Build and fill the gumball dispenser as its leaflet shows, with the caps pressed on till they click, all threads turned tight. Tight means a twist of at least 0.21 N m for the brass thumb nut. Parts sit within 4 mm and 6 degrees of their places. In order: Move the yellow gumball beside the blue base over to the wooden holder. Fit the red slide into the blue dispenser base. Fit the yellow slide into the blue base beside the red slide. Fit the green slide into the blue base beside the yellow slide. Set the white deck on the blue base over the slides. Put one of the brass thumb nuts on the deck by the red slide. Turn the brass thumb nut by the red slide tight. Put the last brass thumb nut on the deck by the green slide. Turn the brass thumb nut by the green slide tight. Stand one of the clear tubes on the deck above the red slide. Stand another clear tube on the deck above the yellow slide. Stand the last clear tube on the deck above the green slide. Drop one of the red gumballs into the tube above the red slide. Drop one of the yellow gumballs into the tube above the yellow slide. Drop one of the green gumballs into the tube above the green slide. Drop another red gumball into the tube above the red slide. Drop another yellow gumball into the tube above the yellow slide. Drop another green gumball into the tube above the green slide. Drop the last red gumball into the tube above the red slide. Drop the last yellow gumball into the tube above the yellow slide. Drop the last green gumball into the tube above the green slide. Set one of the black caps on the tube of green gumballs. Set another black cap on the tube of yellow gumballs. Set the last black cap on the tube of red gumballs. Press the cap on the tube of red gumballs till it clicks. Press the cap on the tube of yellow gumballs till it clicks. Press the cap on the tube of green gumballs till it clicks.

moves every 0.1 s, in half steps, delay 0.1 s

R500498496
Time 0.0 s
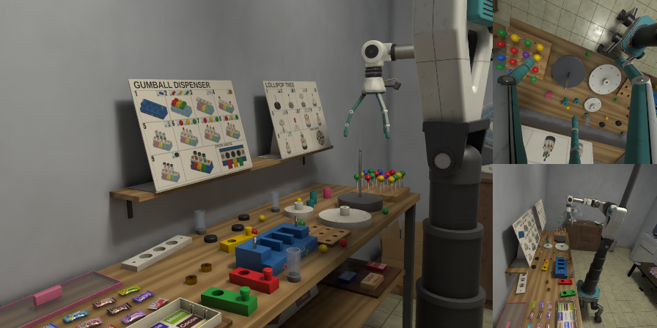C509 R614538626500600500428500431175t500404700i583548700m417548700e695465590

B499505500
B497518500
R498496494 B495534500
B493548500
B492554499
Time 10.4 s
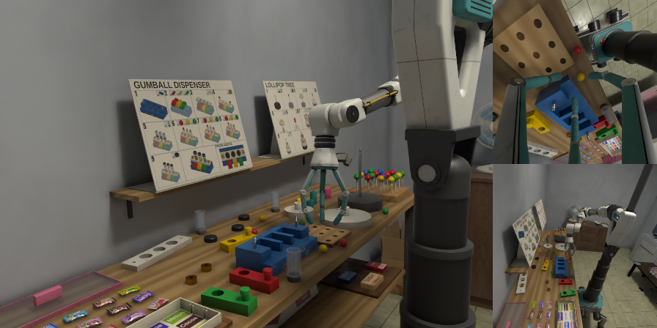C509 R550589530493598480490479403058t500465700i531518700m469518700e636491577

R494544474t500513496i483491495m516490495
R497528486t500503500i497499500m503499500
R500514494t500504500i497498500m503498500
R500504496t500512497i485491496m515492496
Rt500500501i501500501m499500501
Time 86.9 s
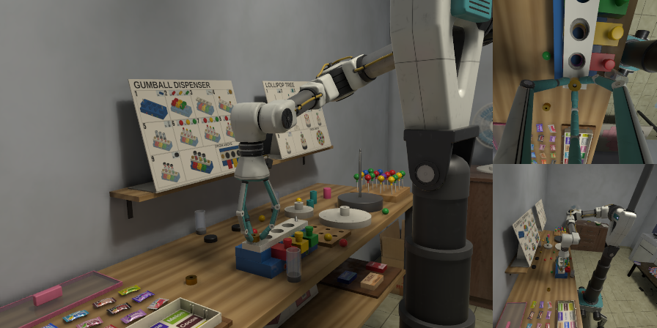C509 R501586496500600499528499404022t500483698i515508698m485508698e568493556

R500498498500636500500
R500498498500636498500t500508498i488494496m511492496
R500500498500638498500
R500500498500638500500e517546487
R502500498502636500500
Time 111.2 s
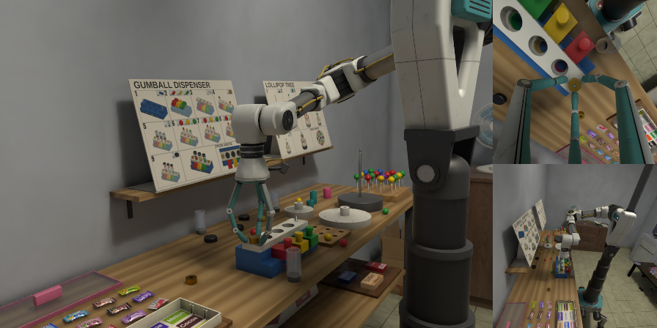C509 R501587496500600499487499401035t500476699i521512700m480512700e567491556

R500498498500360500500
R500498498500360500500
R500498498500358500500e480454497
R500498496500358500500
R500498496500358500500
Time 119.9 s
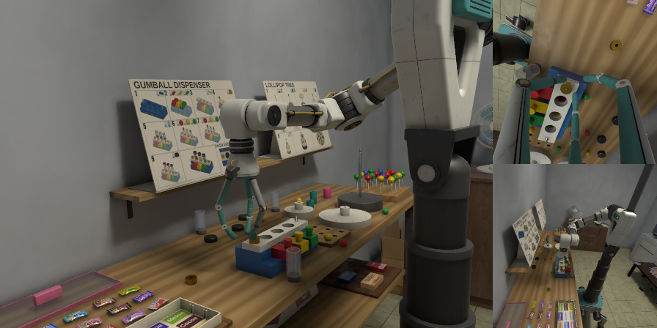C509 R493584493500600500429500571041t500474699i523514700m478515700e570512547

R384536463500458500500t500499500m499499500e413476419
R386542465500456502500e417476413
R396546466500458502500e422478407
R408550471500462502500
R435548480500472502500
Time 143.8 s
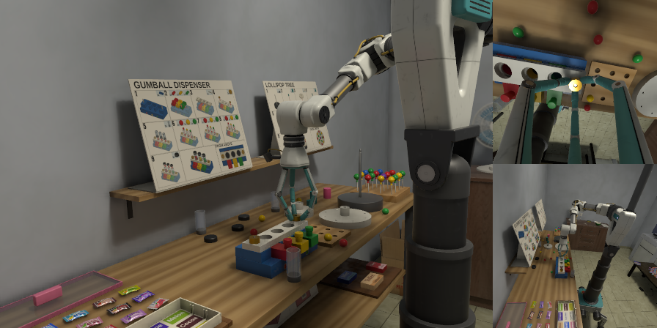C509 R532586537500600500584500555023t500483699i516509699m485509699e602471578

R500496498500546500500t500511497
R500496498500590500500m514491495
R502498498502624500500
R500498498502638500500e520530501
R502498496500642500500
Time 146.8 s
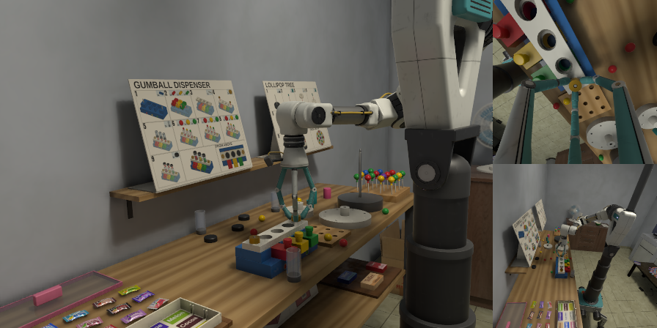C509 R532586537500600500523500597024t500483699i516510700m484510699e618514566

R500498498500508500500t500498500i501501500m498501500
R500498498500486500500t500497500i503502500m497502500
R500498496500446500500
R500498496500406500500t500498500
R500498496500374500500t500498500m499500500e497460524
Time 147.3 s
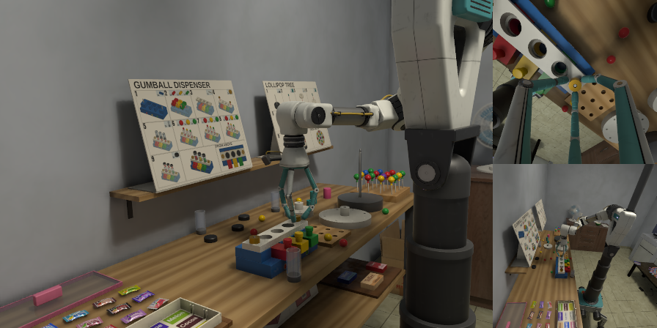C509 R532586537500600500534500594032t500478699i520511700m480512700e618515566

R502498498500362500500
R502496498500360500500
R502498498500360500500e497458522
R500498498500360500500
R500498498500358500500
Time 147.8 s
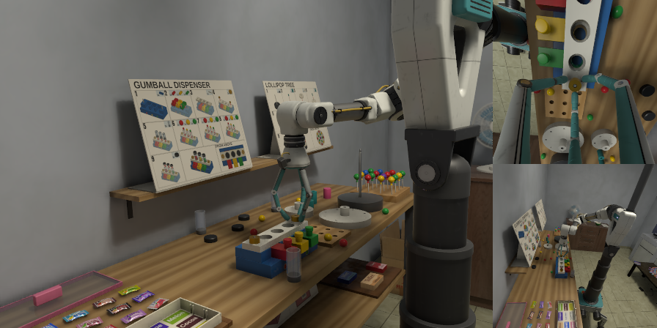C509 R532586537500600500443500582034t500477699i521512700m479512700e616507570

R500498498500358500500e493456518
R500498496498358500500
R500498498500358500500
R500498498500358500500
R500498498500358500500
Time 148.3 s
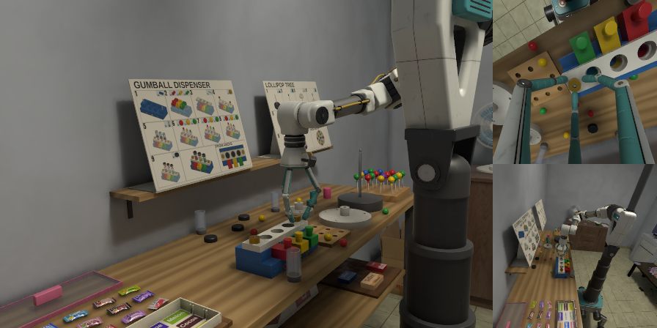C509 R532586537499600500400499494034t500477699i521512700m479512700e614498574

R500498498500360500500e489460513
R500496498500360500500
R500496498500360500500
R500498496500358500500
R500498496500358500500e487462509
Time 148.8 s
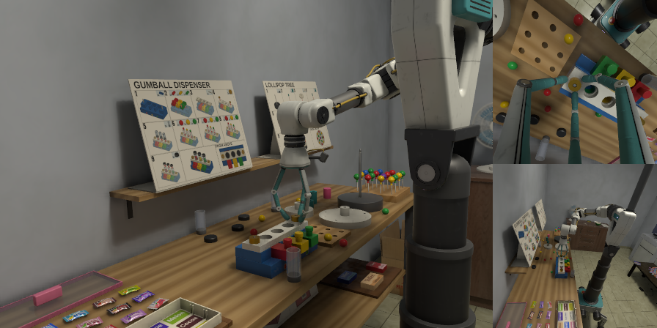C509 R532586537500600499453499412034t500477699i521512700m479512700e612490576

R500498496502358500500
R500496498500358500500
R500498498500358500500
R500498498500358500500e486464505
R500498498500360500500
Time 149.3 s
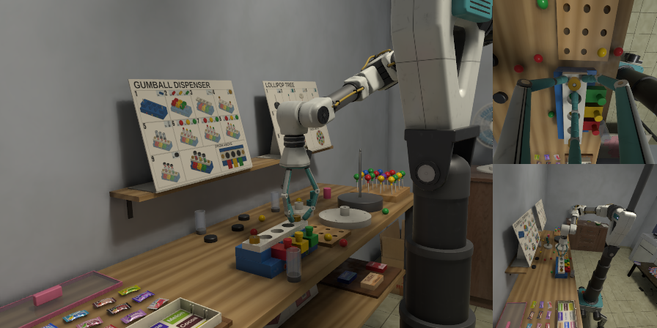C509 R532586537500600499551499414034t500477699i521512700m479512700e608483578

R500498496500360500500
R500498496500360500500
R500498498500358500500e484460503
R500496498500358500500
R500498498500366500500t500502501i497499500m503499500
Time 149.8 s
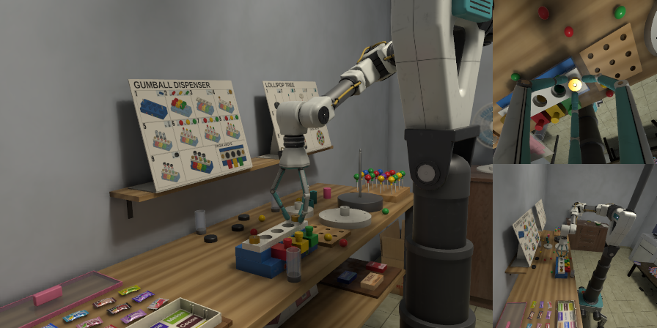C509 R532586537500600500600500498034t500477699i521512700m479512700e604476578

R500498496500408500500t500507501i495497500m505497500
Rt500505500
R502498498500488500500t500506500i495497500m504497500
Rt500502500i499500500m505497500
Rt500507498i492495497m507496498
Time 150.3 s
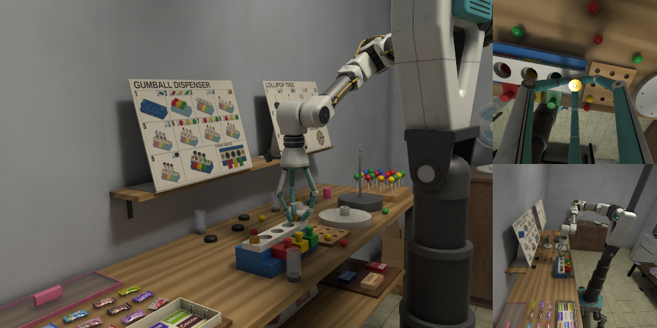C509 R532586537500600500583500556026t500481700i517510700m483509700e601471578

Rt500513495i484491494m515492494
Rt500514495i484490494
hold
R500496498500526500500t500512496
R500496496500570500500
R500498498500610500500
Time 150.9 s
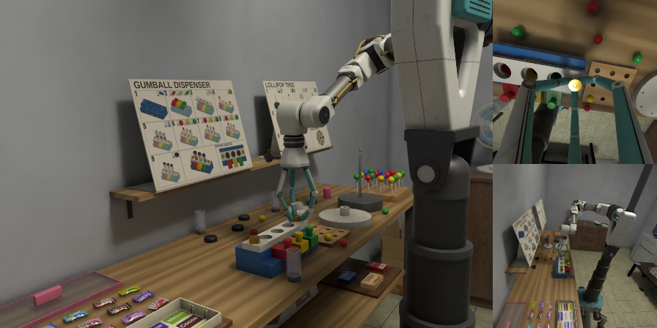C509 R532586537500600500585500553022t500483699i516509700m485509699e602471578

R500498498500632500500
R500496498502640500500i483493494m512491495e522530501
R500496498502642500500
R500498498502642500500
R502498496500642500500t500513496i483492494m513490494
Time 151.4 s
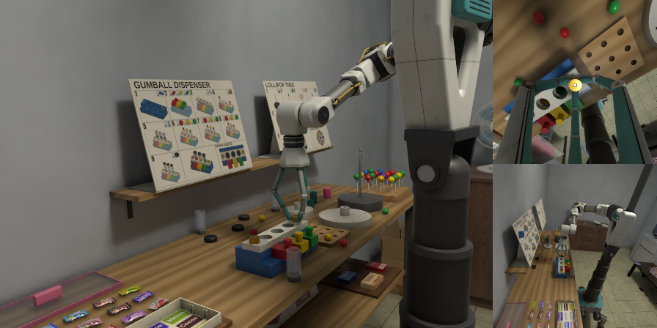C509 R532586537500600500595500468022t500483699i517508700m486509699e605478578

R502498496500642500500t500512496i484492494e524532499
R502496496500644500500i484493494
R502496496500644500500t500514496i482492494m515490494
R502496496500642500500t500512496i484493494m513491495
R500498496500642500500t500514496i482492494m515490494
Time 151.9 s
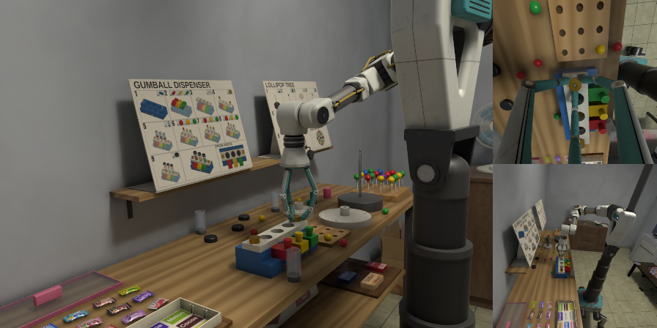C509 R532586537500600500521500402022t500483699i516508699m485508699e609485577

R500496496500642500500t500516495i481491493m517489493e516532493
R500496494500642500500t500517494i479489491m520488491
R500496494500642500500
R500498494500642500500
R500496494500642500500e515534489
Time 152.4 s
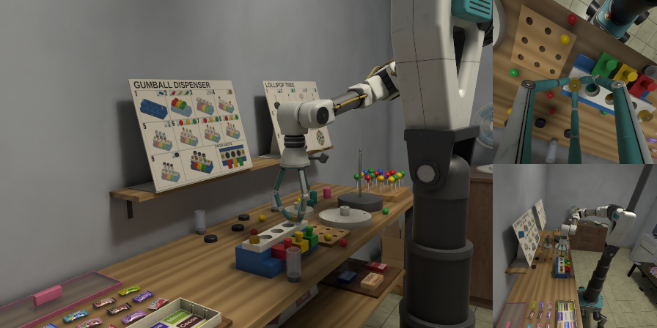C509 R532586537500600500421500439022t500483699i516508699m485508699e613495575

R500496494500642500500
R500496494500644500500
R498496496500644500500
R498496496500642500500e513536485
R498496496500642500500
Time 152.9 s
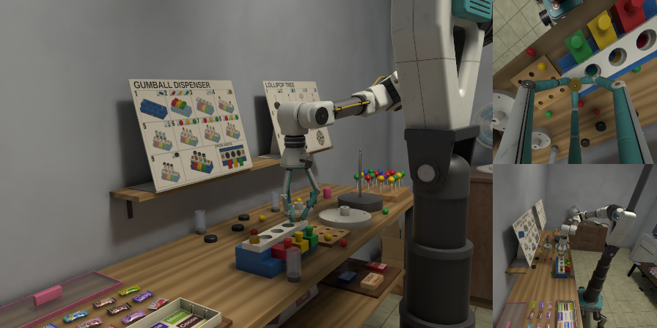C509 R532587537500600500404500527022t500484699i515509699m485509699e615501573

R498496496500642500500t500515496i481490493m518488493
R498496496500642500500t500511497i485492495m513490495e513538481
R498496496502642500500t500512496m515490494
R500496496502642500500t500506498i492496497m508495497
R500498496502644500500t500501500i499500500m501500500e513538479
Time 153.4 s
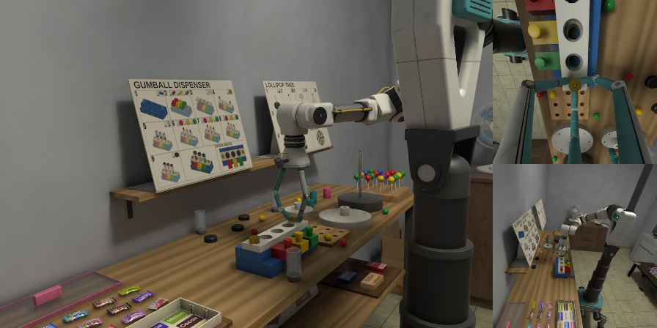C509 R532587537500600500473500596022t500483699i516509699m485508699e617510569

R500496496500616500500t500499500i501500500m499500500
Rt500498500i501501500m499500500
R500498498500524500500t500498500i501501500m498500500
R500498498502498500500t500497500i502501500m498501500
R500498498502468500500t500497500i502502500m497501500
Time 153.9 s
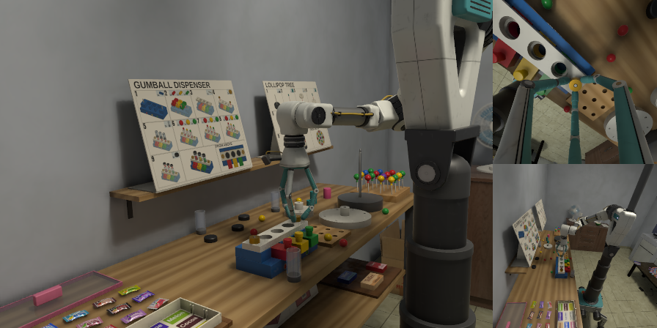C509 R532586537500600500542500591027t500481699i518510700m483510700e618515566

R500498498500426500500t500497500
R500498498500388500500t500498500m498501500
R500498498500366500500t500498500i501500500e497458524
R502498496500360500500
R500498498500360500500
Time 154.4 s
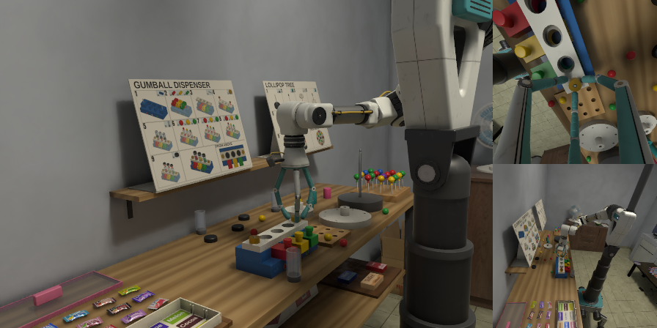C509 R532586537500600500491500600034t500477699i520512700m480512700e617511568

R500498496500360500500e493456522
R500498498500358500500
R500498498500358500500
R500498498500358500500
R500498498500358500500e491456517
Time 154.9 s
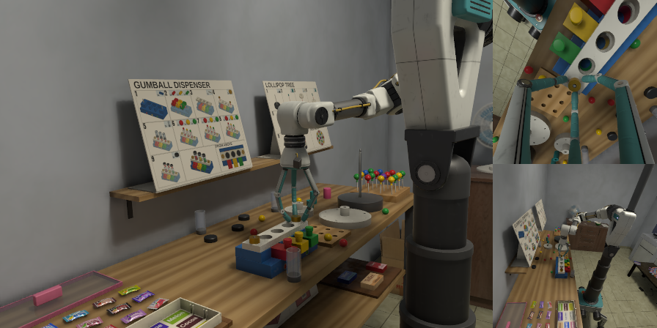C509 R532586537499600500410499544035t500476699i521511700m479512700e615502572

R500498498500358500500
R500498498500358500500
R500498496500360498500
R500498496500360500500
R500498498500360500500e487460511
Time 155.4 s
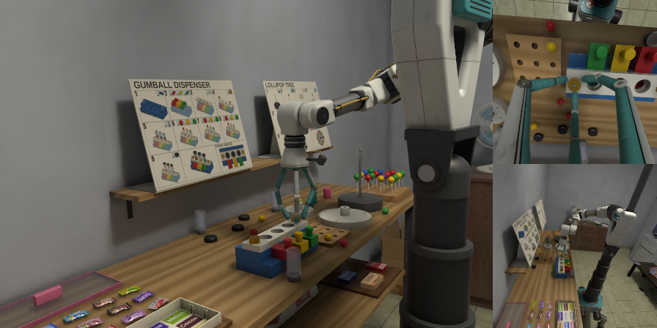C509 R532587537500600500416499446035t500476699i521511700m479512700e613494575

R500498498500358500500
R500496498500358500500
R500496496500358500500
R500498496500358500500
R500498496500358500500e486462507
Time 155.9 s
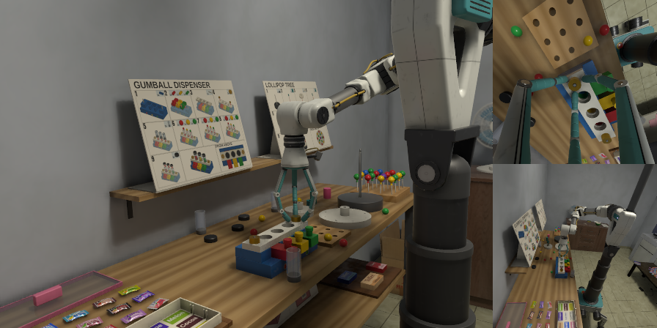C509 R532586537500600499502499400035t500476699i521511700m479512700e610487577

R500498498500358500500
R500496498500360500500
R500498498500360500500
R500498496500360500500e484462503
R500498498500358502500
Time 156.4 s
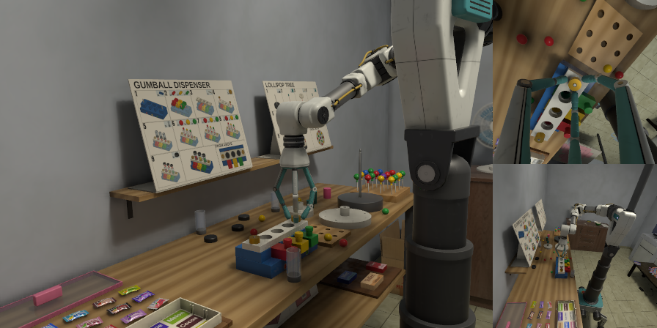C509 R532586537501600500591499458035t500476699i521511700m479512700e605478578

R500498498500358502500
R502498498500358500500
R500498498500384500500t500505500i495497500m505497500
R500498496500432500500t500510500
R500498496500476500500t500505500i495497500m505497500
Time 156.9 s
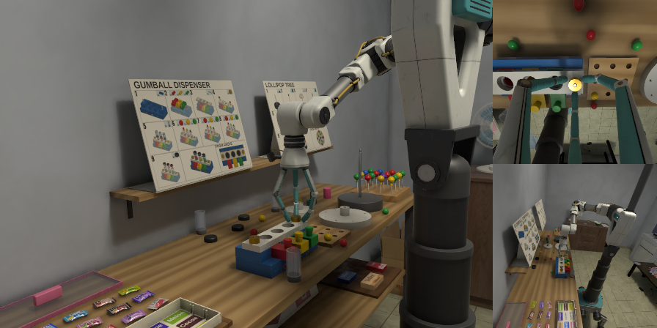C509 R532586537500600500586500551029t500479699i518510700m482510700e602472578

Rt500505500i499500500m505497500
Rt500504499i493496498m506497498
Rt500510496i485491494m513493494
R500498498t500514495i479488492m518490492
Rt500511496i483491493m514491494
R500496498500508500500t500512496i482490493m515491494
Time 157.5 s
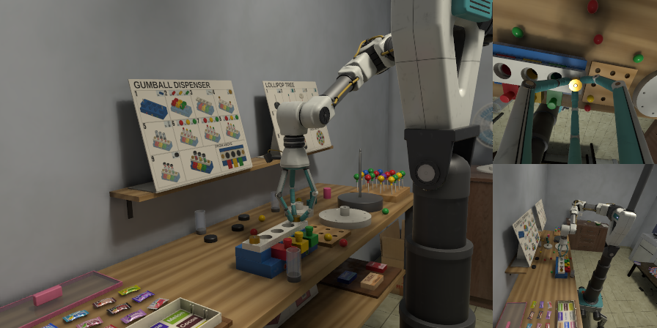C509 R532587537500600500584500554022t500484699i517509700m485509699e602472578

R500496498500546500500t500513496i481490493m517490494
R500496498500590500500t500514495i480489492m518489493e514518501
R500498498502624500500
R500496498502638500500i479489492
R502498496500642500500t500515495m519488493
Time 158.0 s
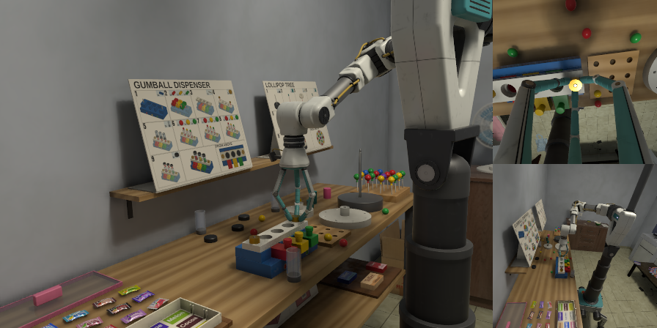C509 R532587537500600500598500518022t500484699i516509699m485509699e603474578

R502496496500644500500i478489491m519488492
R502498496500644500500t500516495i478488491m520488492e522534499
R502498496500644500500t500518494i475487490m522487491
R502496496500644500500t500519493m523487490
R502496496500644500500
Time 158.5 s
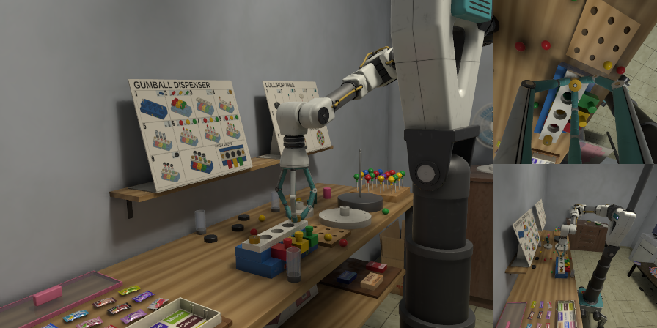C509 R532587537500600500566500425022t500483699i516508699m485508699e607482578

R500496496500644500500e520534495
R500496494500644498500
R500496494500644500500
R500498494500644500500
R500496494500644500500e517534491
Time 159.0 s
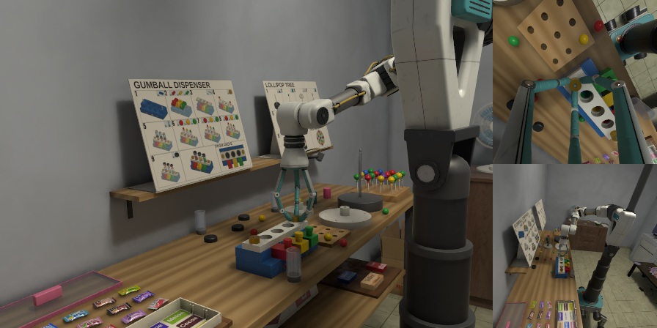C509 R532587537500600500468500405021t500483699i516508699m485508699e611490576

R500496494500644500500
R500496494500644500500
R500496494500642500500
R500496494500642500500e515534489
R498496494500636500500
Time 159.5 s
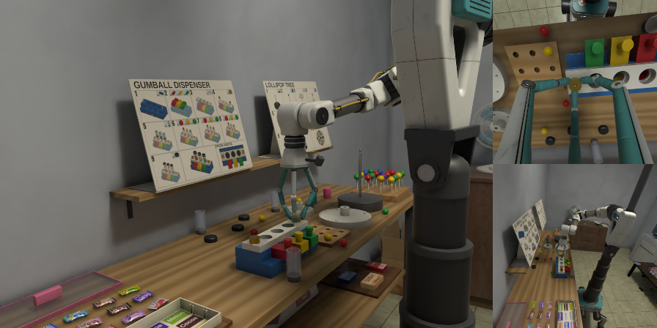C509 R532587537500600500401500490021t500484699i515509699m485508699e615499574

R498496494500598500500t500518494i476485490m524486490
R498496494500554500500
hold
Ri474488489m522484490
hold
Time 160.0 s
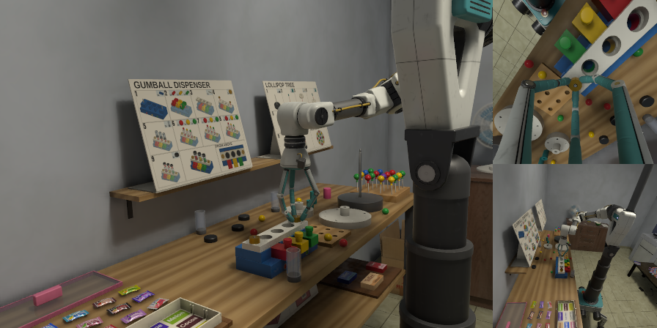C509 R532587537500600500409500542021t500484699i517507699m486510699e615502572

hold
R498496494500524500500t500520493i471487488m524482489
R498496494500550500500m525482488
R498496494500572500500i470487487
R498496494500576500500
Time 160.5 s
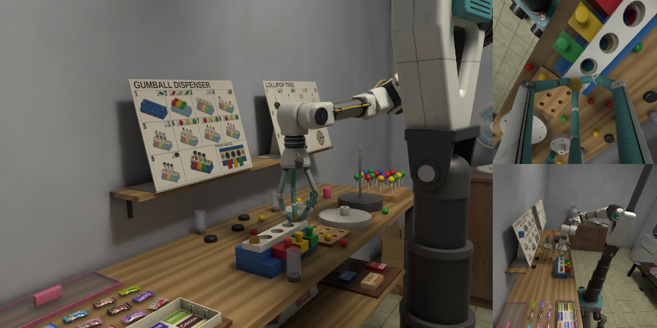C509 R532587537500600500415500552021t500484698i517508699m485509699e616503572

R496496494500556500500e506510496
Ri469490487m525480488
R498496496i468492488m524478488
Rt500520493i468494488m523477488
hold
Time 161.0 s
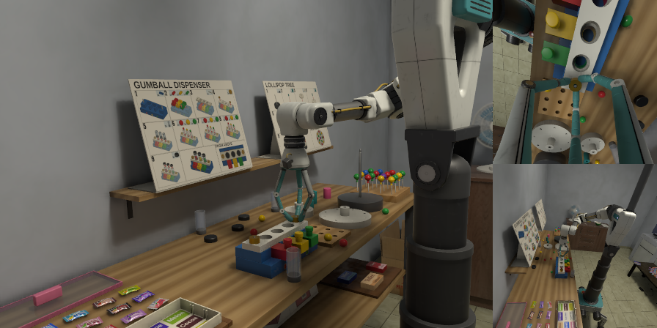C509 R532587537500600500438500578021t500484698i517504699m486511699e616506571

Ri467496488m523476488
hold
Ri467497488m522475487
hold
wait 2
Ri467497488
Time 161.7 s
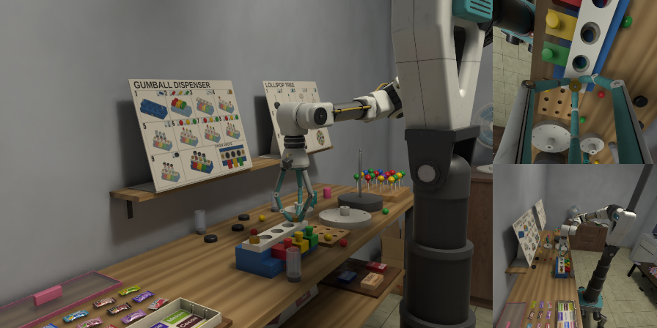C509 R532587537500600500437500578021t500484698i516506699m484509699e616506571

hold
R498494498
Ri466498488
hold
hold
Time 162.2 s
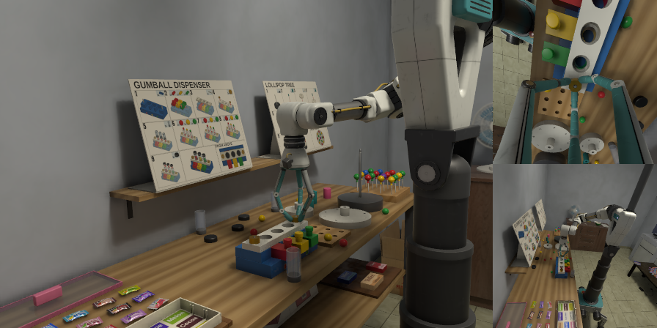C509 R532587536500600500437500578021t500485698i515506699m483508699e616506571

R500496500502528502500
R500496500502554500500
R500496500502576500500i467499488m526478487
R498496500500578500500
R500496498500556500500i471491488
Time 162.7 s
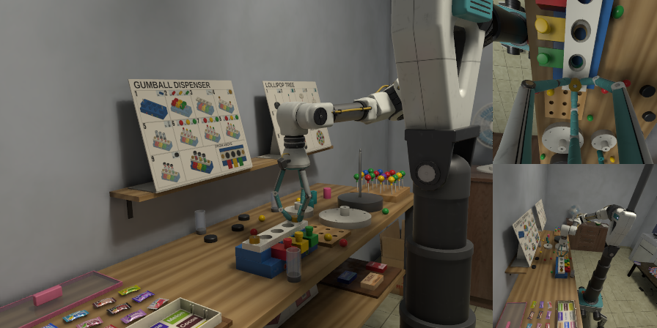C509 R532587537500600500456500590021t500484698i513512699m484508699e617508570

Ri477485489
R494494494500512502500i497479495m519477488
Rt500523492i503484500m522495492
Rt500517495i504491502m516506497
Rt500513496i509494504m511509499
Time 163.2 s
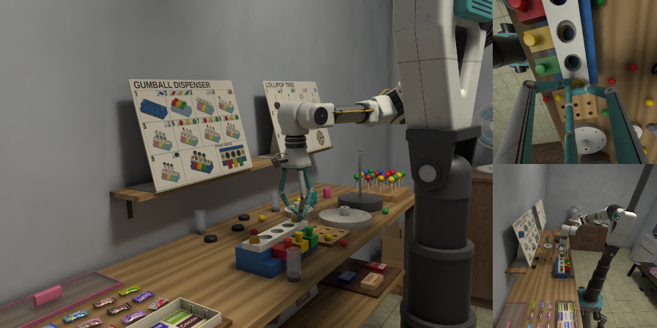C509 R533587536500600500480500598013t500488698i487503689m494488693e617511568

Rt500509498i513497506m507511502
Rt500507498i516498506m504513502
Rt500505499i518500507m502514503
Rt500504499i519501507m501515503
Rt500503500i519502508m500515504
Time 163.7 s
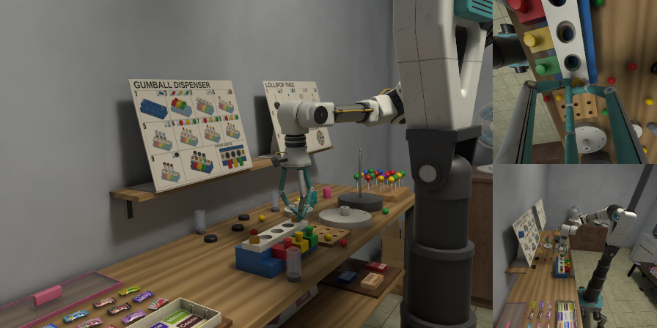C509 R533586536500600500481500598012t500487699i489503690m492490695e617510568

Ri519502508m499515504
Rt500503499i517503507
Rt500502499i517503507m499514503
R494498502i518503507m499515503
R496486500
R496474498t500502499e503482510
R498466498
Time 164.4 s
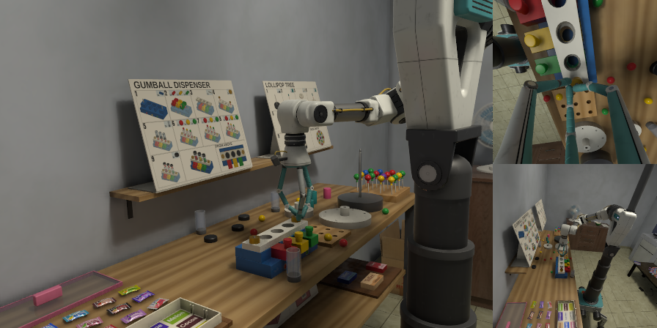C509 R533585536500600500481500598008t500486700i498504694m488494697e617510569

R500468496t500501500i504501502m505506500
Rt500499501i502501501m499501501
R504488494i502501501
hold
hold
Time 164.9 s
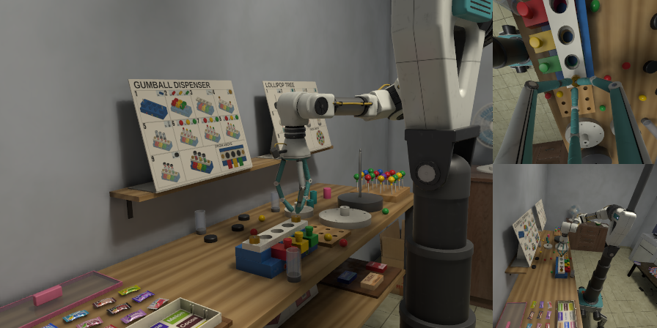C509 R532580536500600500481500598013t500487700i511506699m488507699e617507570

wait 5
R502500496
hold
hold
Rt500495500i504503500m496503500
Rt500489500i509505500m491505500
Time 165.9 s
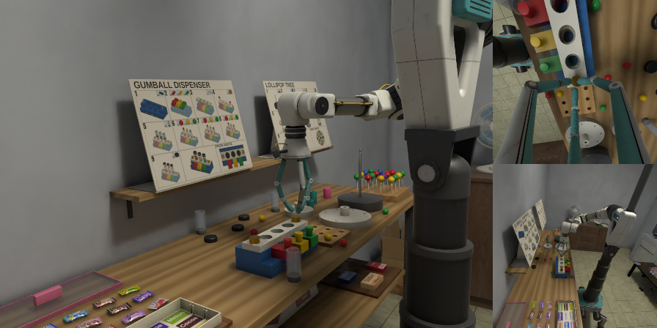C509 R533580536500600500480500598014t500487700i512507700m488507700e617507570

hold
Ri506503500
Rm498501500
hold
R497494486
